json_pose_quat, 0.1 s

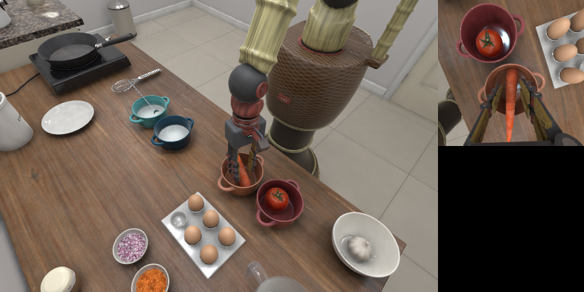R 617 146 67, 4 12 -99, 96 -29 1, 44. Camera 938 374 643, -44 -45 -78, -73 68 2
{"arm": {"position": [0.617, 0.146, 0.067], "rotation": [0.033, -0.801, -0.595, -0.052], "gripper": 0.044}}

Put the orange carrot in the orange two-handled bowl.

{"arm": {"position": [0.617, 0.146, 0.071]}}
